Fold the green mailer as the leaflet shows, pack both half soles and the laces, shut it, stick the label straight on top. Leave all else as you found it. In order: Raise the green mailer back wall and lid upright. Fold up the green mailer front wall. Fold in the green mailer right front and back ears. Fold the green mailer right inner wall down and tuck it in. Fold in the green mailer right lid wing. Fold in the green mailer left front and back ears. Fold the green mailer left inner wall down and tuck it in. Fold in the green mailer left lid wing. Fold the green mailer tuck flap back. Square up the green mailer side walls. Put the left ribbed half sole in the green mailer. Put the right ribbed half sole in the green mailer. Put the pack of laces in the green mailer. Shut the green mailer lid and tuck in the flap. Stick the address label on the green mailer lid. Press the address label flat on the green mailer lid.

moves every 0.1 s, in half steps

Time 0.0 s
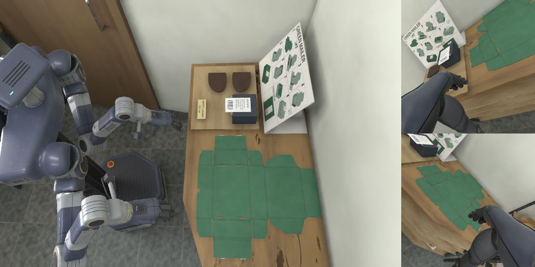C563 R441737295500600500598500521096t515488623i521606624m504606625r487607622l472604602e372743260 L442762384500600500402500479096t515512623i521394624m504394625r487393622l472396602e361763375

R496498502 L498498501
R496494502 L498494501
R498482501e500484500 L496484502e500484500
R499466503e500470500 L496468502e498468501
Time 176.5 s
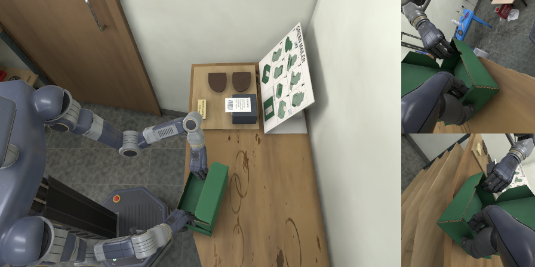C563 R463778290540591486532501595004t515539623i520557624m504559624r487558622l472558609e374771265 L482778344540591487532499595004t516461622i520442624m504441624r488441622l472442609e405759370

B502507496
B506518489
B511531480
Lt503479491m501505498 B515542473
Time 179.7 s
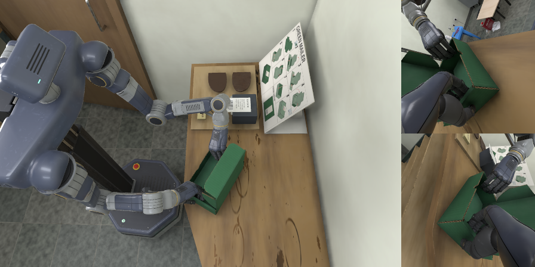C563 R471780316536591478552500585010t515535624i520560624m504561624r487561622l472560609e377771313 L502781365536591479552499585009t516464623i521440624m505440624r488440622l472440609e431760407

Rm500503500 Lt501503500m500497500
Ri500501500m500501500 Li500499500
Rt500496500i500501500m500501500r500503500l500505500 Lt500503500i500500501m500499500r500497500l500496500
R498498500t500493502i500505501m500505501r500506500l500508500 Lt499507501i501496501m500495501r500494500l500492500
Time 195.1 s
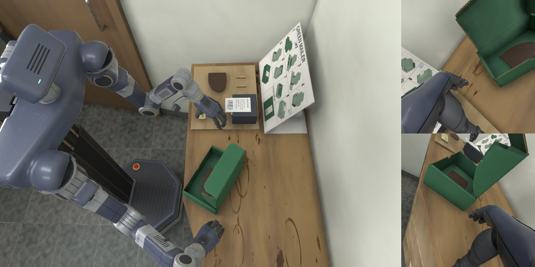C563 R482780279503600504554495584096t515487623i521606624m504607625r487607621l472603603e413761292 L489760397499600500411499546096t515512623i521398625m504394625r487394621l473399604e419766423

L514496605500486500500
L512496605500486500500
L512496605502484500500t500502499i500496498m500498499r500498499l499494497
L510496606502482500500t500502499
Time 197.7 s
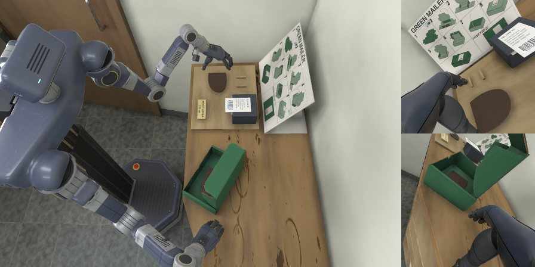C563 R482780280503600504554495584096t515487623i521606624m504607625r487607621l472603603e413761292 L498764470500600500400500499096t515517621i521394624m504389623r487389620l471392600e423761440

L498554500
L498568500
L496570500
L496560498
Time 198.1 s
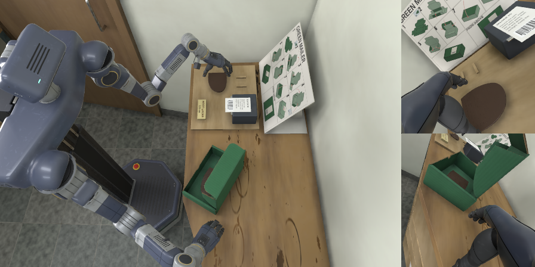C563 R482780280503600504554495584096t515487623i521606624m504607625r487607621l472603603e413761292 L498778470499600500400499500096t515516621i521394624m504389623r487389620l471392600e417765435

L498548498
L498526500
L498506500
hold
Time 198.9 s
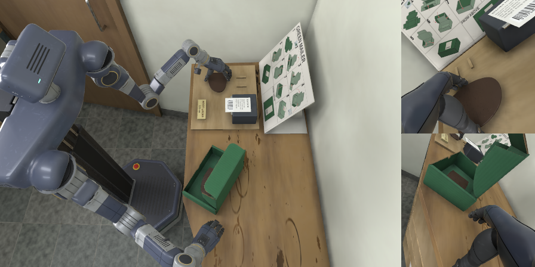C563 R482780280503600504554495584096t515487623i521606624m504607625r487607621l472603603e413761292 L498785470500600500400500499096t515511623i521397625m504392625r487393621l472399604e414766433

Lt500491503i500505502m500506501
Lt500498500i500501500
Lr500501500
Lt500503499i500499500m500501500
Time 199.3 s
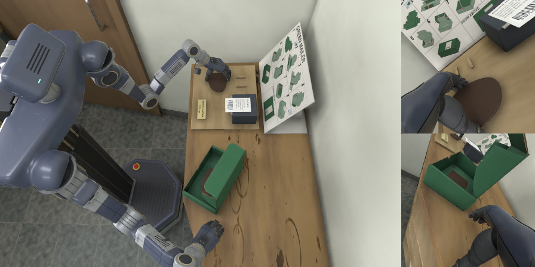C563 R482780280503600504554495584096t515487623i521606624m504607625r487607621l472603603e413761292 L498785470500600500400500499096t515508624i521398625m504397626r487396622l472398604e414766433

Lt500498500i500502500m500504499r500503500l500502501
Lt500493502i500504501m500501500r500504500
Lt500494501i500504500m500503500r500502500l500499500
Lt500495501r500506500l500504502
Lt500487502i500506502m500505501l500505503
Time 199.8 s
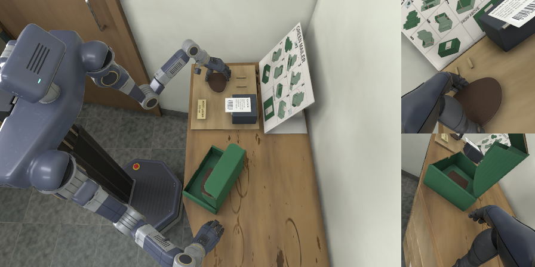C563 R482780280503600504554495584096t515487623i521606624m504607625r487607621l472603603e413761292 L498785470500600500400500499091t515506624i521400625m504399625r487400622l472400605e414766433

Lt500478502i500511502m500506500
L498496500t500475502i500512502m500507500r500502500
L498474500r500503500
L498448500
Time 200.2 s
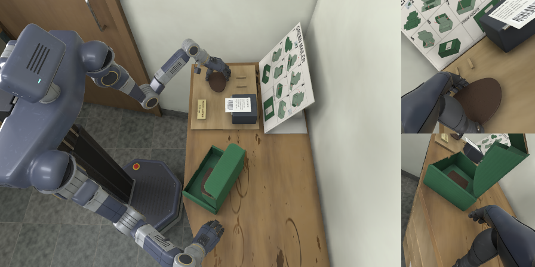C563 R482780280503600504554495584096t515487623i521606624m504607625r487607621l472603603e413761292 L498783470500600500400500500086t515503625i521402626m504401625r487402622l472404607e415766434

L500428500i500511502r500504501
L498420500t500479501
L498430500
L498448500
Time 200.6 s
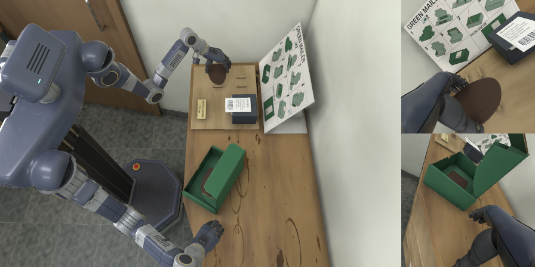C563 R482780280503600504554495584096t515487623i521606624m504607625r487607621l472603603e413761292 L498767470500600500400500499085t516502625i521402626m504401625r487403622l472404607e421762439

L498472498
hold
hold
hold
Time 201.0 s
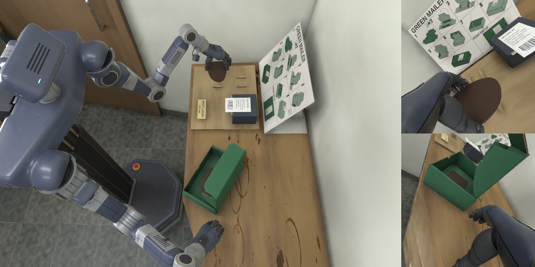C563 R482780280503600504554495584096t515487623i521606624m504607625r487607621l472603603e413761292 L498763470500600500400500499085t516502625i521402626m504401625r487403622l472404607e423761440

L495488476500506500500
L492478449500514500500t499480501i499512502m501507501r501503500
L487476423500518500500
L485478407500522500500
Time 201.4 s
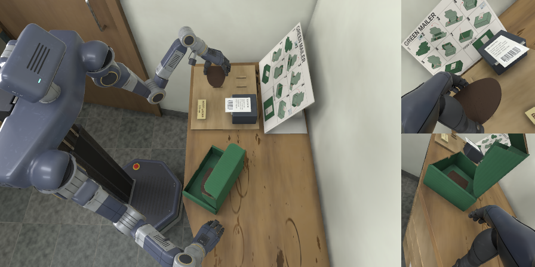C563 R482780280503600504554495584096t515487623i521606624m504607625r487607621l472603603e413761292 L496759457500600500401500510085t515502625i521402626m504401626r488403622l472404607e423762438

L484486401500524500500
L484494399498524500500
L486498399498522502500
L488500401500520502500
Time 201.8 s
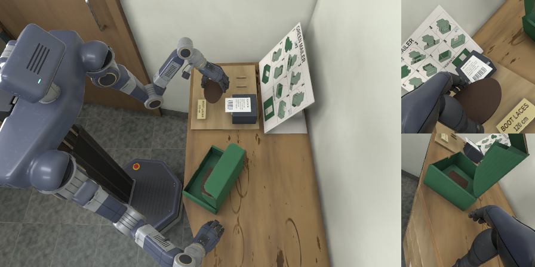C563 R482780280503600504554495584096t515487623i521606624m504607625r487607621l472603603e413761292 L493758434499600500404499528085t515502625i521402626m504402626r488403622l472404607e421764432

L488500401500518500500
L486502401498518500500
L486502399498516500500e494506485
L484502399498514500500
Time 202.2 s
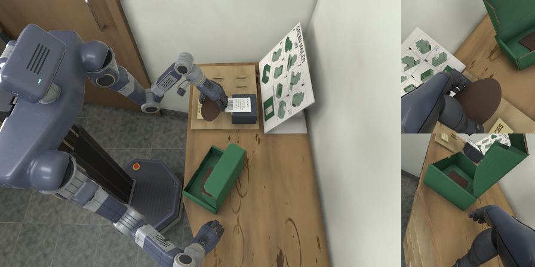C563 R482780280503600504554495584096t515487623i521606624m504607625r487607621l472603603e413761292 L491759411499600500408499540085t515502625i521402626m504402626r488403622l472404607e419766427

L484500401500514500500
L482500401500512498500
L480502402498510498500
L476502402498510500500
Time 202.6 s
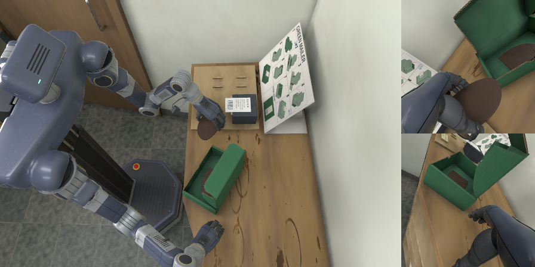C563 R482780280503600504554495584096t515487623i521606624m504607625r487607621l472603603e413761292 L487760389499600500412499548085t515502625i521402626m504402626r488403622l472404607e419766423

L473502405500508500500
L469504405500506500500
L467504405498506500500
L471506407
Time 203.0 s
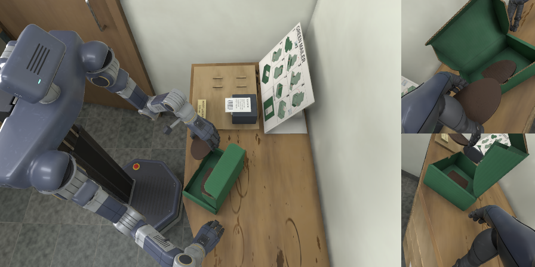C563 R482780279503600504554495584096t515487623i521606624m504607625r487607621l472603603e413761292 L481761367499600500415499552085t515502625i521402626m504402626r488403622l472404607e421766418

L487508409
L506510411t499481501i500511502m500506500r500504501
L520514417
L532518426
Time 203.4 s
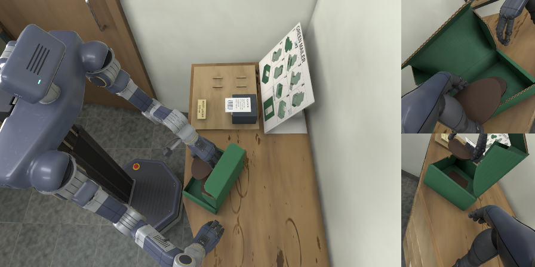C563 R482780279503600504554495584096t515487623i521606624m504607625r487607621l472603603e413761292 L483764347499600500415499552085t515502625i521402626m504402626r488403622l472404607e427763411

L536526443
L536534462r500503500
L528540479
L517546490
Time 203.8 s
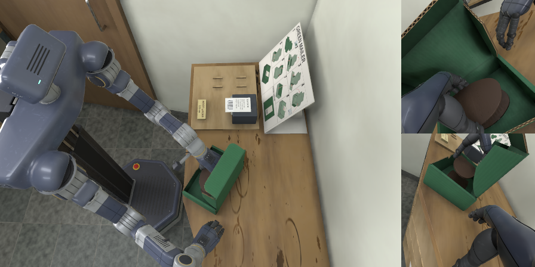C563 R482780279503600504554495584096t515487623i521606624m504607625r487607621l472603603e413761292 L490772339499600500415499552085t515502625i521402626m504402626r488403622l472404607e430761407

L508554497
L502556502
L500550502
L498542502
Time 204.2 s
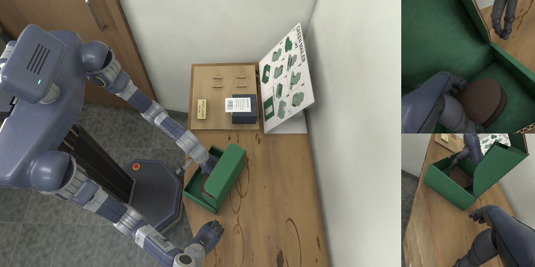C563 R482780279503600504554495584096t515487623i521606624m504607625r487607621l472603603e413761292 L491784338499600500415499552085t515502625i521402626m504402626r488403622l472404607e426763409

L498524502
L500506502
hold
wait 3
L498498504
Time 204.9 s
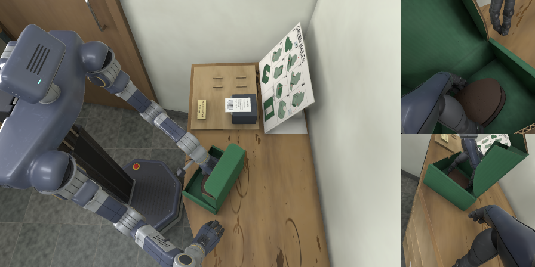C563 R482780279503600504554495584096t515487623i521606624m504607625r487607621l472603603e413761292 L491786338499600500415499552085t515502625i521402626m504402626r488403622l472404607e424764410

hold
L498498504
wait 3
Lt500490501i500505501m500503500r500502500
Lt499500500i500501500m500501500r500500501
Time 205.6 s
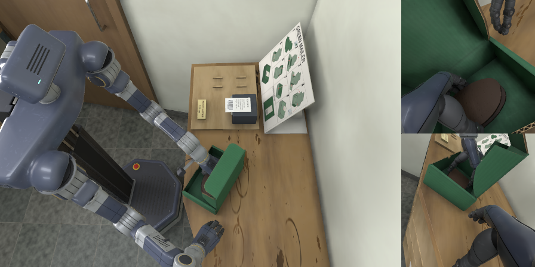C563 R482780279503600504554495584096t515487623i521606624m504607625r487607621l472603603e413761292 L491786339499600500415499552086t515503625i521402626m504401626r488403622l472404607e424764410

Lt500501500i500498500m500498500r500498500l500499499
Lt500502500i500498500m500497500r500497500l500497499
Lt500502500i500497499m500496500r500496500l500496498
Lr500497500
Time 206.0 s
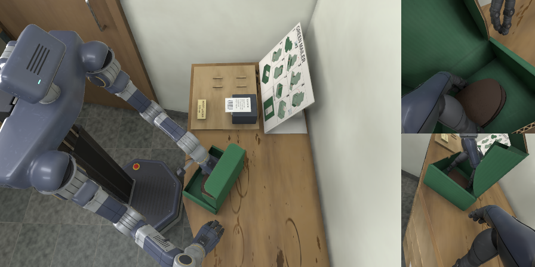C563 R482780279503600504554495584096t515487623i521606624m504607625r487607621l472603603e413761292 L491786339499600500415499552093t515507625i521400626m504398626r487398622l472401605e424764410

Lt500502500m500498500r500497500l500498499
Li500497499l500498499
L496490502
L496476502i500495499
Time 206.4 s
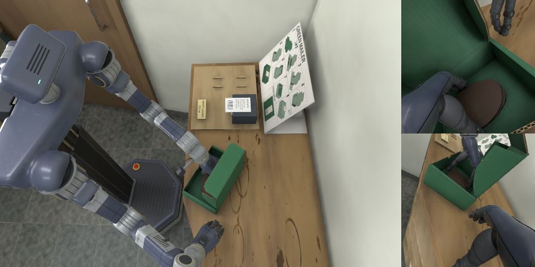C563 R482780279503600504554495584096t515487623i521606624m504607625r487607621l472603603e413761292 L491785339499600500415499552094t515508624i521400626m504397626r487397622l472399604e424764410

L496454502i500496499r500499500e524488497
L496434502t500501500l500499499
L491428509t500502500m500499500l500498499
L480434518l500499500
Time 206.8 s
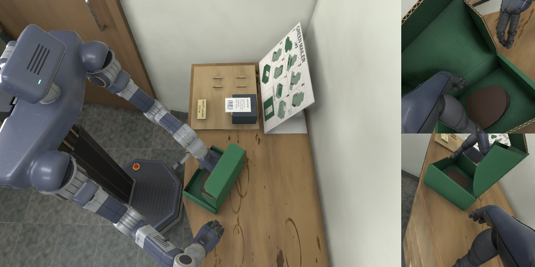C563 R482780279503600505554495584096t515487623i521606624m504607625r487607621l472603603e413761292 L490771340499600500415500552096t515509624i521397625m504396626r487396622l472397603e429761409

L468444532l500499500
L459458549t500501500i500499500
L458472569
L464480587
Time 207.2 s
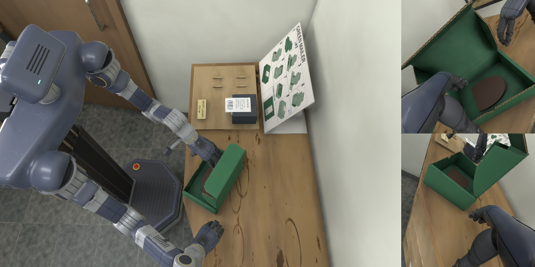C563 R482780279503600505554494584096t515487623i521606624m504607625r487607621l472603603e413761292 L481762352500600499415500552096t515510624i521397625m504396626r487396622l472397603e426763412

L479484595t500496501i501500500r500502499l501502501
L501488597502498500500t500491502i500502501m500501500
L519492596502496502500t500495500i500503500m500504499r500504500l500503502
L528494597500492502500m500504500r500504500l500502501
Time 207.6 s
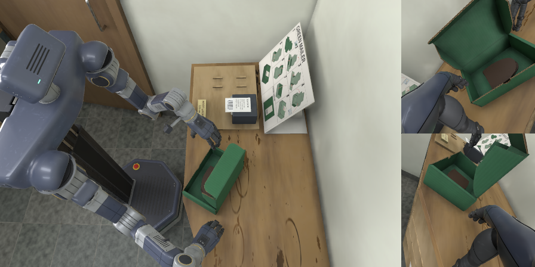C563 R482780279503600505554494584096t515487623i521606624m504607625r487607621l472603603e413761292 L483760374499600500413500550089t515503625i521401626m504398625r487399622l472400605e421766418

L528496599500486500500t500498499i500503499m500505500r500506500l500503501
L520500602502482500500i500504500m500505500r500505500l500503502
L506502604502478500500t500494500i500505500m500505500r500505500l500505502
L496504603500474500500i500506500m500505500r500505500
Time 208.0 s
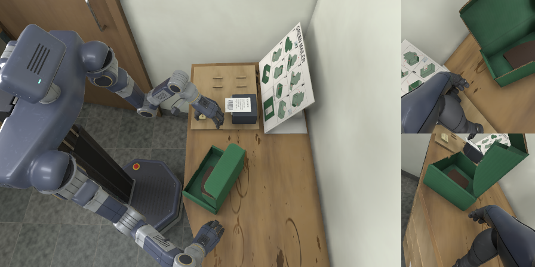C563 R482780280503600504554495584096t515487623i521606624m504607625r487607621l472603603e413761292 L486760396499600500407500536079t515499624i521406625m504404625r488406621l472406607e417767422

L488508602500472500500t500494500i500505500m500505500r500505500l500502501
L479510599502470500500t500495500i500505500m500505500r500505500l500503501
L473512594502468500500t500494500i500505500m500505500r500505500l500507501
L472514584500470500500t500495500i500505500m500505500r500505500l500506501
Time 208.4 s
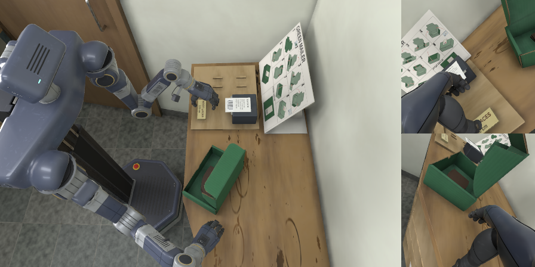C563 R482780280503600504554495584096t515487623i521606624m504607625r487607621l472603603e413761292 L482763418500600499401500514066t515493624i521412625m504411625r488412621l473413609e408770423

L474512566500478500500i500505500m500505500r500504500
L479508545502484500500t500499500i500501500m500501500
L487504526502490502500t500494500i500503500m500501500
L495502511500496502500t500499500i500501500m500503500
